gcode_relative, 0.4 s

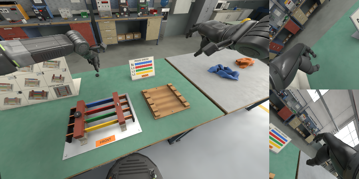R 527 -299 321, 63 -10 -77, 76 24 60, 79, tips 15 0 125, 24 94 125, 7 94 125, -10 40 66, -22 39 59. L 643 204 138, -1 0 -100, -100 -6 1, 22, tips 15 -21 124, 15 -73 125, 6 -43 75, -10 -40 66, -21 -39 60. Base. Camera 117 -6 482, 68 -5 -74, -6 -100 0

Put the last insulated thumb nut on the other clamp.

T1 G91 G1 X0.0 Y0.0 Z0.0 A0.0 B0.0 C0.0 S78.9
T2 G91 G1 X67.7 Y47.8 Z-13.4 A-0.1 B0.0 C1.0 S23.0
